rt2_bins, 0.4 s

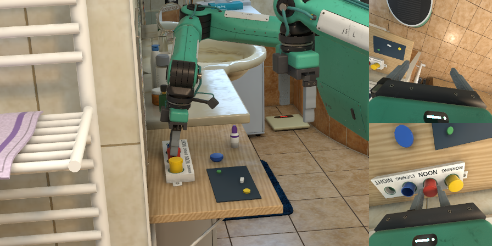R 596 -73 59, 16 -3 -99, 16 99 0, 35. L 420 342 279, 0 0 -100, 0 100 0, 110. Camera 893 1429 661, -20 -92 -33, -97 23 -5

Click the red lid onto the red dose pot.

0 128 128 129 127 129 128 187 128 128 128 128 128 128 0
